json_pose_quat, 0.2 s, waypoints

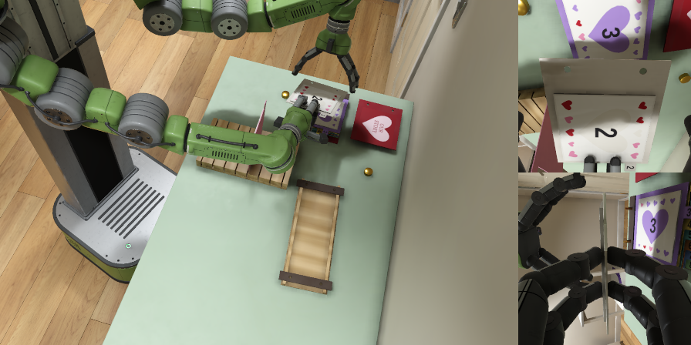R 553 315 181, -15 93 -35, 14 -33 -94, 0, tips 19 -7 145, 18 7 146, -18 7 146, -18 -7 146. L 530 435 170, 14 -33 -93, 98 20 8, 126, tips 19 86 139, 18 -86 139, -18 -85 140, -18 86 139. Base. Camera 884 -482 1219, -26 45 -85, 81 58 6
{"right": {"position": [0.553, 0.315, 0.181], "rotation": [0.572, -0.814, -0.101, 0.024], "gripper": 0.000, "thumb": [0.019, -0.007, 0.145], "index": [0.018, 0.007, 0.146], "middle": [-0.018, 0.007, 0.146], "ring": [-0.018, -0.007, 0.146]}, "left": {"position": [0.530, 0.435, 0.170], "rotation": [0.163, 0.628, 0.756, -0.084], "gripper": 0.126, "thumb": [0.019, 0.086, 0.139], "index": [0.018, -0.086, 0.139], "middle": [-0.018, -0.085, 0.140], "ring": [-0.018, 0.086, 0.139]}, "base": [0.000, 0.000, 0.000]}

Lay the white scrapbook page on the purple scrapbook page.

{"right": {"rotation": [0.571, -0.814, -0.101, 0.023], "thumb": [0.019, 0.014, 0.133], "index": [0.018, -0.025, 0.124], "middle": [-0.018, -0.025, 0.124], "ring": [-0.018, 0.026, 0.124]}, "left": {"thumb": [0.019, 0.087, 0.140], "index": [0.018, -0.086, 0.140], "middle": [-0.018, -0.086, 0.140]}}
